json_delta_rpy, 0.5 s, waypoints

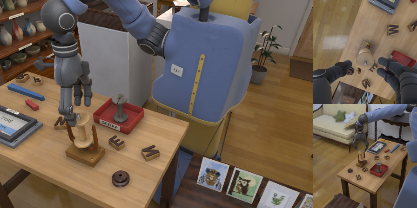R 700 -92 196, 0 1 -100, -87 -49 0, 66, tips 0 -45 177, 15 44 178, -15 43 178. Base. Camera 1063 384 646, -69 -41 -60, -54 84 4

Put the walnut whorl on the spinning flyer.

{"arm": {"position": {"x": 6.2, "y": 73.5, "z": 10.1}, "rotation": {"roll": -0.2, "pitch": -0.2, "yaw": 18.4}, "grip": 0.45, "thumb": {"thumb_x": 0.0, "thumb_y": -0.8, "thumb_z": 0.0}, "index": {"index_x": 0.0, "index_y": 0.9, "index_z": 0.0}, "middle": {"middle_x": 0.0, "middle_y": 0.9, "middle_z": 0.0}}, "base": {"forward": 0.0, "left": 0.1, "turn_left": 0.0}}
